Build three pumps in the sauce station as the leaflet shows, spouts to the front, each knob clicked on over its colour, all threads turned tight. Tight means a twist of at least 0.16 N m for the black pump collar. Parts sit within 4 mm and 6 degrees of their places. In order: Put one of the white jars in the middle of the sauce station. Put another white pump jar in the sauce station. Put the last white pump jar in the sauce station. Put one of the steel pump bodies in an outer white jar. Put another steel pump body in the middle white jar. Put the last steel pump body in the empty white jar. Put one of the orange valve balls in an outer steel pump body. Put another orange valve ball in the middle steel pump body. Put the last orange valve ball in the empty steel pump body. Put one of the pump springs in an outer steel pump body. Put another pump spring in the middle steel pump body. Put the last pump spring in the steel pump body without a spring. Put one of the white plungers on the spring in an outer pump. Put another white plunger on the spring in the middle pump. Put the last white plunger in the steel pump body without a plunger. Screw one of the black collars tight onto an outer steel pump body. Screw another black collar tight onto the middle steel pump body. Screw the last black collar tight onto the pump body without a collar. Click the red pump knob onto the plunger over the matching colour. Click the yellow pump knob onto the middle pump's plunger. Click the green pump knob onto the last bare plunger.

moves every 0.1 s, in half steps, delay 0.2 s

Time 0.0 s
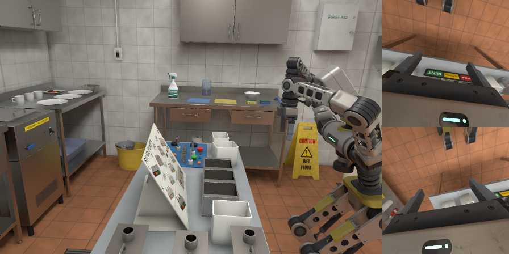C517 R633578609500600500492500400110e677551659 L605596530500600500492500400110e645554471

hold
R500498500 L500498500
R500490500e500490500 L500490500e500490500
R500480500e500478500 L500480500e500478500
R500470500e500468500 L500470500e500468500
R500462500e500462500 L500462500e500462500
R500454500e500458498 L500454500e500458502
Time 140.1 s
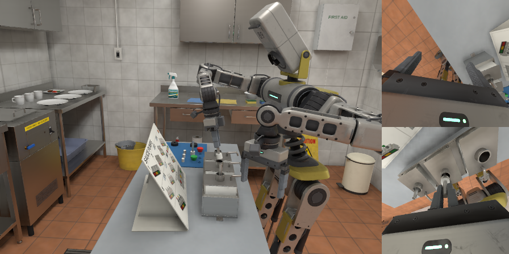C517 R530604513522597493531500595011e519536587 L552601423500600500433500574110e620553398

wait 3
R500502502
R501506504
R501510504
R498510502
R498510502
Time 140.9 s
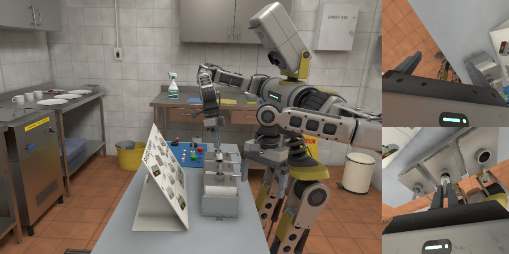C517 R530605513521597493531500595011e519536587 L552601423500600500433500574110e620553398

R498508500
R498506500
R498506500
R500506500500500502500
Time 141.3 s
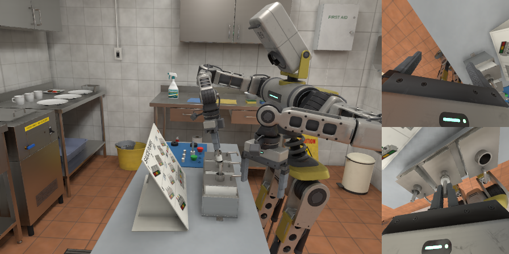C517 R530607513521597493531500595011e519537588 L552601423500600500433500574110e620553398

R502506500501500506500
R504506499503500512500
R504506499505500513500
R506504499505500513500
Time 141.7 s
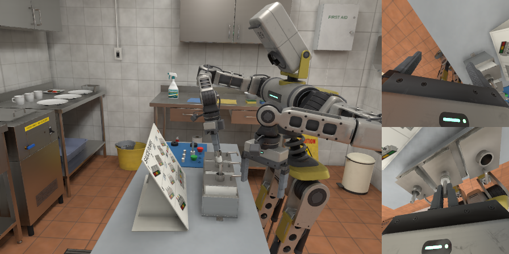C517 R530608513520598493531500595011e519538587 L552601423500600500433500574110e620553398

R506504499505500513500
R506506499503500514500
R506506499503500514500
R506506499505500511500
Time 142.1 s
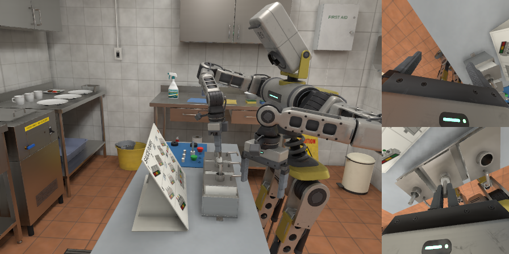C517 R531609513510599497531500595011e520534584 L552601423500600500433500574110e620553398

R504508499
R502512500500500502500
R500512500
R502510500
